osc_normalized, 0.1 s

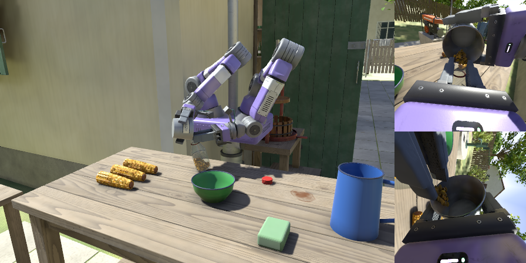R 542 25 973, 91 27 -30, 21 32 92, 81. L 493 57 939, 63 -77 -10, -77 -64 0, 29. Camera 1402 572 1252, -84 -47 -27, -48 88 -4

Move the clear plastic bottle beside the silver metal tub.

[0.012, 0.003, -0.010, -0.111, 0.126, -0.010, -0.53, 0.000, 0.000, 0.000, 0.000, 0.000, 0.000, 0.48]
